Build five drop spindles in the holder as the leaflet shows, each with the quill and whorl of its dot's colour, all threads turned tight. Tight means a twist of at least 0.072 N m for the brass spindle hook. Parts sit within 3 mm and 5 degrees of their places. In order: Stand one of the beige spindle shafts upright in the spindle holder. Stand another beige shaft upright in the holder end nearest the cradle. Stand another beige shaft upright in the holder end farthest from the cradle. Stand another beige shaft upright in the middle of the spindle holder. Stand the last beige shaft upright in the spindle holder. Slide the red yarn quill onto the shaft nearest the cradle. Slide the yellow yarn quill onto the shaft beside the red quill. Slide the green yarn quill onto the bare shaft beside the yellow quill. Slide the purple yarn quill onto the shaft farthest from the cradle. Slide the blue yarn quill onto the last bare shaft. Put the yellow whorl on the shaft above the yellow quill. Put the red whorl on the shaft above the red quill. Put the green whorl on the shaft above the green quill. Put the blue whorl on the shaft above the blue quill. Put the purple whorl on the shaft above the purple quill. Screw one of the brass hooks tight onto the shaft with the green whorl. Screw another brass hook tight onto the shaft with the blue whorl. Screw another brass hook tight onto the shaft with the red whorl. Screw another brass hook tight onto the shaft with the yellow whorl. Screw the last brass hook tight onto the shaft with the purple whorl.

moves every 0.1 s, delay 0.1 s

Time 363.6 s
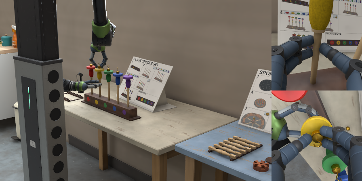C515 R445616835503600502592497538011t500485644i512513646m488513646e459562754 L445646834590500543543500410006t500512645i512488646m488488646e377572782

R501499500500556500500t500508497i500493498m500493498 L502499496501484500500
R500499500500567500500t500509497i500493497m500492497 L502499495501481500500
R500499500500571500500i500492497 L501499496501480500500
R500499501501572500500m500491497 L501499496500480500500
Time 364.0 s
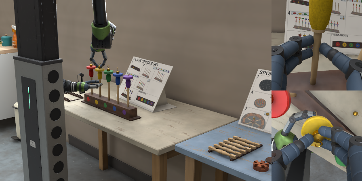C515 R446616835504600499599496485008t500487644i512511646m488512646e459565747 L445646834583500556556501417006t500512645i512488646m488488646e374571777

R500499501501569500500t500509496 L501499497500481500500
R500499501501563500500t500507497i500494497m500493497 L500500497500483500500
R500499500502545500500t500502499i500498499m500498499 L500501497500488500500
R500500500502527500500t500499500i500501500m500501500 L499501497500492500500
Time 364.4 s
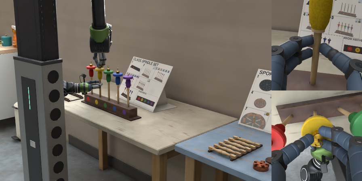C515 R446616836503600496556495417007t500487644i512511646m488512646e458568738 L445646834568500573573500432006t500512645i512488646m488488646e366570774

R500500499501512500500t500498500i500502500m500502500
Rt500498500i500502500m500502500 L499500498
hold
Li500510496
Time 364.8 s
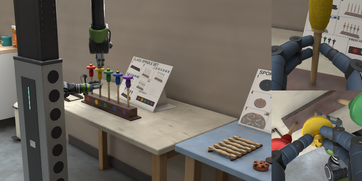C515 R446616836501600497534497406012t500485644i512513646m488515646e457569735 L445646834563500578578500437006t500512645i512488646m488488646e364570776

Rt500501500
R499499499500497500500t500501500 L499499498500501500500
R499499498500481500500m500499499 L499499499500505500500
R499499498500461501500 L499499500500511500500
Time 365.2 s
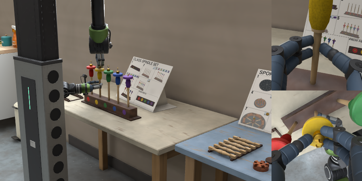C515 R446616836502600497536496407013t500485644i512514646m488516646e457569736 L445646834563500578578500437006t500512645i512488646m488488646e364570776

R499499497500443501500 L499499501500516500500
R499499498500433501500 L498499501500518500500
R498499498500429501500 L498500501500520500500
R498499498501428501500 L498500501500520500500
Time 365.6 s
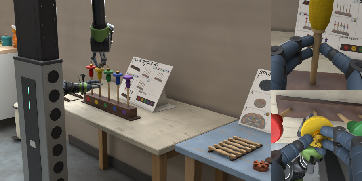C515 R446616835503600498586496449012t500485644i512514646m488515645e459567740 L445646834576500565565500424006t500512645i512488646m488488646e370571774

R499499498500431501500 L498501501500519500500
R499499497500437501500t500497501i500498501m500503501 L498500501500517501500
R499499497500454500500t500501500i500498500m500499500 L499500500500513500500
Rt500507498i500494498m500495499
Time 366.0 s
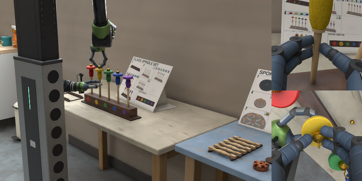C515 R445616835503600501596497526014t500484644i512514646m488516646e459563751 L445646834588500547547500412006t500512645i512488646m488488646e376572780

R500499499500507500500t500512495i500491496m500490497 L500499498500498500500
R501499500500535500500t500506498i500495498m500495499 L501499497500490500500
R501499500500556500500t500506498i500495498m500495498 L502499496500485500500
R500499500500567500500i500494498 L502499496501482500500
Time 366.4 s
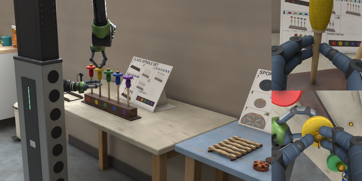C515 R445616835504600501599496515008t500487644i512512645m488513646e459563752 L445646834587500549549500413006t500512645i512488646m488488646e376572781

R500499500500571500500t500507498m500494498 L502499496501480500500
R500499500501572500500t500508497i500493498m500493498 L501499496500480500500
R500499500501569500500t500509496i500492497m500491497 L501499497500481500500
R500499501502563500500t500507498i500494498m500493498 L500500497500483500500
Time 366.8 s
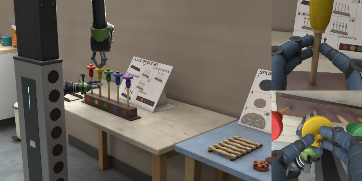C515 R446616835503600497577496436008t500488644i512512646m488513646e459567741 L445646834574499568568500426006t500512645i512488646m488488646e370571774

R500499501502546501500t500502499i500498499m500498499 L500500498500487500500
R500500500t500499500i500501500m500501500 L500501498
R500500499500493500500t500498500i500502500m500502500 L499499499500502500500
R499500497500465499500 L499499500500509500500
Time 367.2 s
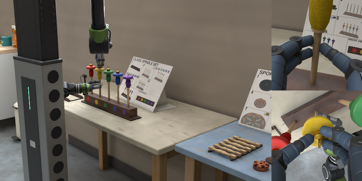C515 R446616836501600497537497407010t500487644i512513646m488515646e457569735 L445646834563500577577500437006t500512645i512488646m488488646e365570776

R499499497500444500500 L498499500500515500500
R498499497500433500500 L499500501500518500500
R498499498500429501500 L498500501500520501500
R498499498500427501500 L498500502500520501500
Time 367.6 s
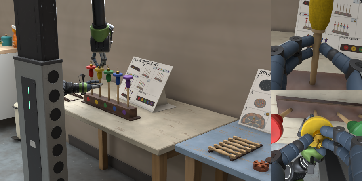C515 R446616835504600498586496448012t500485644i512514646m488515646e459567740 L445646834576499565565500424006t500512645i512488646m488488646e370571774

R499499498500430501500 L498500501500520501500
R499498498500437501500t500501502i500498501m500498501 L498500501500518500500
R499498498500455501500t500500501i500499500m500499500 L498500500500513500500
Rt500505498i500495498m500495498
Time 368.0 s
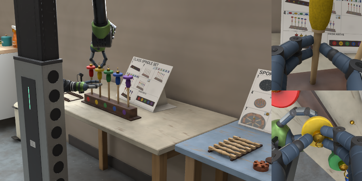C515 R445616835503600501596497526012t500485645i512514646m488515646e459563751 L445646834589500546546500411006t500512645i512488646m488488646e376572780

R500500498499507500500t500511494i500492496m500492496 L500499498500498500500
R501500499499534500500i500492497m500492497 L501499497500490500500
R501499499500556500500t500510496i500492497m500491497 L502499496500484500500
R501499500500567500500 L502499496500481500500
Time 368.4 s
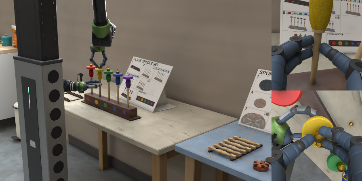C515 R445616835503600500599497516007t500488643i512511645m488513645e459562752 L445646834587500549549500413006t500512645i512488646m488488646e376572781

R500499500501572500500 L502499496500480500500
R500500501501572500500i500493498 L501499497500480500500
R500500501501569500500 L501499497500481500500
R500500501501563500500t500506498i500494499m500493498 L500500497500483500500
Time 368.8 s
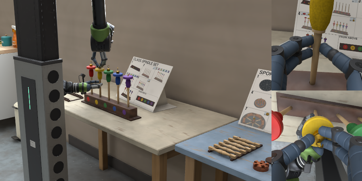C515 R446616836503600497577496436007t500488643i512511645m488513646e459567741 L445646834573500568568500427006t500512645i512488646m488488646e370571774

R500499500501545500500t500502499i500498499m500498499 L500500498500488500500
Rt500499500i500501500m500501500 L500500498
R499500499501492500500t500498500i500502499m500502500 L500499499500502500500
R499500498500466500500 L499499500501509500500
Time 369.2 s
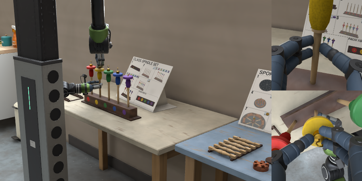C515 R446616836501600497538497408010t500487644i512512646m488515646e457569736 L445646834564500577577500436006t500512645i512488646m488488646e364570775

R499500497500445500500 L499499501501515500500
R499499497500434500500 L499500501500518500500
R499499498501428501500 L498500501500520500500
R498499498500427501500 L498500502500520500500i500509497m500511495
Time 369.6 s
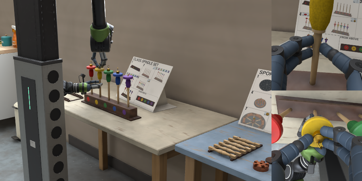C515 R446616835504600498585496448012t500486644i512514645m488516646e459567740 L445646834576499565565500424006t500512645i512488646m488488646e370571774

R499499498500430501500 L497500502500520500500
R499498498500437501500t500496502i500499502m500497501 L498500501499518500500
R499498498500455501500t500499501i500501501m500499500 L498500501500513500500
Rt500505498i500497499m500495498
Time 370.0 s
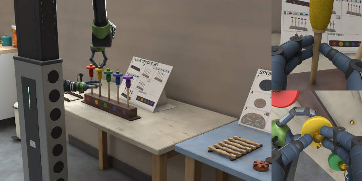C515 R446616835503600501596497527013t500484645i512514646m488515646e459563751 L445646834589500546546500411006t500512645i512488646m488488646e376572781

R500499498500508500500t500513495i500492496m500491496 L500499498500498501500
R500500499500535500500t500513495i500491497m500491497 L502499496500490501500
R501500499500556500500t500510497 L502499495500484500500
R500500500500566500500t500508497i500491497 L502499495500481500500
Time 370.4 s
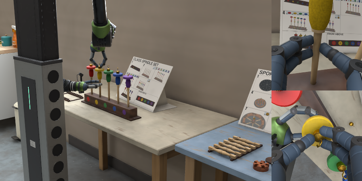C515 R445616835503600500599497515007t500489643i512513645m488512645e459563752 L445646834587500549549500413006t500512645i512488646m488488645e376572781

R501500501500571500500m500492497 L501499496500480500500
R500500501501572500500 L501499497500480500500
R500500501501570500500 L501499497500481499500
R500500501501564500500t500506498i500494498m500495498 L501500497500483500500
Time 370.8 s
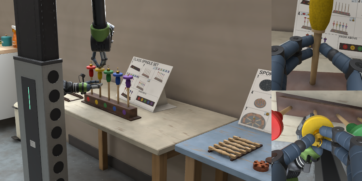C515 R446616836503600497577496437006t500489643i512512645m488511645e459567741 L445646834574500568568500426006t500512645i512488646m488488646e370571774

R500500501502546500500t500502499i500498499m500498499 L500500497500487500500
R500500500502528500500t500499500i500501500m500501500 L500500498500492501500
Rt500498500i500502500m500502500 L499500498
Rt500498500
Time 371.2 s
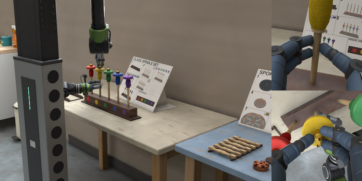C515 R446616836501600497535497407009t500487644i512514646m488513645e457569736 L445646834563500578578500437006t500512645i512488646m488488646e364570776

Ri500501500m500501500
hold
R500500499
R500500499500497500500 L499499499500501500500
R500500498500481499500 L499499499500505499500
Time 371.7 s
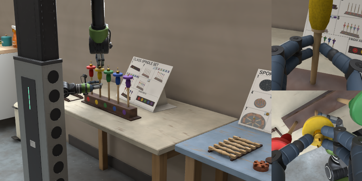C515 R446616836501600497534497406012t500486644i512515646m488514645e457569735 L445646834563500578578501437006t500512645i512488646m488488646e364570776

R499500498500461499500 L499499500500511499500
R499500497500443500500 L499499500500516500500
R499499498500434500500 L498500501500518501500
R499499498500429501500t500501500 L498500501500519501500
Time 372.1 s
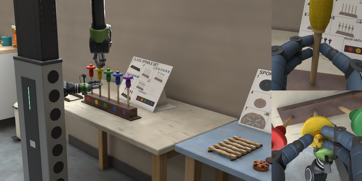C515 R446617835503600497566496425012t500486644i512515646m488514646e458568738 L445646834570499571571500430006t500512645i512488646m488488645e368570774

R499499498500428501500 L498500502500520500500
R499499498500430501500 L498500501500520500500
R499499498500437501500t500496502i500498501m500502501 L498500501500518500500
R499499497500454501500t500500501i500499500m500500501 L498500500500513500500
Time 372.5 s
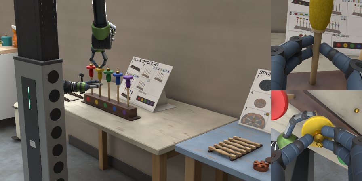C515 R446617835504600500600496499012t500486644i512515646m488515646e459564748 L445646834585500553553500415006t500512645i512488646m488488645e375571778

Rt500505498i500495499m500495499
R500499498500507500500t500513495i500491497m500490497 L500500498500498500500
R501499499500535499500t500510496i500492497m500492497 L502499497500490501500
R501499500500556500500t500507498i500494498m500495499 L502499496500484501500
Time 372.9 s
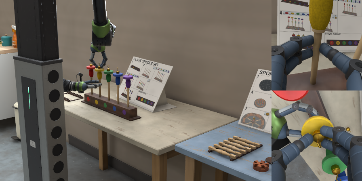C515 R445617835503600502593497536009t500487644i512513646m488512646e459562753 L445646834590499544544500410006t500512645i512488646m488488645e377572783

R500499500500567500500t500506498m500495498 L501499495500481500500
R500499501500571500500 L501499496500480500500
R500499501501572500500t500507497i500492497m500494498 L501499496500480500500
R501499501501569500500t500509497i500491497m500493498 L501499497500481500500
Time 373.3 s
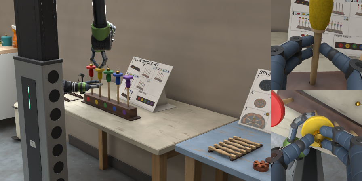C515 R446617835504600498593496464008t500487644i512513646m488512646e459566744 L445646834579500561561500421006t500512645i512488646m488488645e372571775

R500499500502563500500t500507497i500493497m500495498 L500500497500483500500
R500499500502546500500t500502499i500498499m500498499 L500501497500488500500
Rt500499500i500501500m500501500
R499499499500492500500t500498500i500503500m500502500 L499500499500502500500
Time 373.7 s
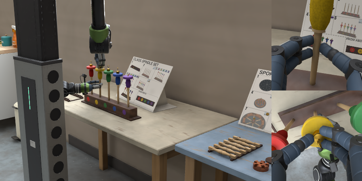C515 R446617836502600497543496410008t500487644i512513646m488512646e457569736 L445646834565500576576500435006t500512645i512488646m488488645e365570775

R499499498500465500500t500498500m500502500 L498499500500509500500
R499499498500444500500 L498499500500515500500
R499500497500434501500 L498500500500518500500
R498499498500429501500 L498500501500520500500
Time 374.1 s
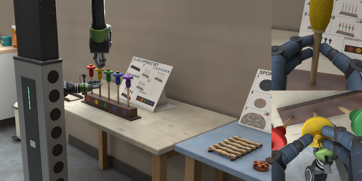C515 R446617836503600497565496425013t500485644i512516646m488515646e458568738 L445646834570500571571500430006t500512645i512488646m488488645e368570774

R498499498500427501500 L498500502500520500500
R499499498500430501500 L498500502500519501500
R499499497499437501500t500501501i500497500m500497500 L498500501500517501500
R499498497499454501500t500501500i500499500m500499500 L498500500500513500500
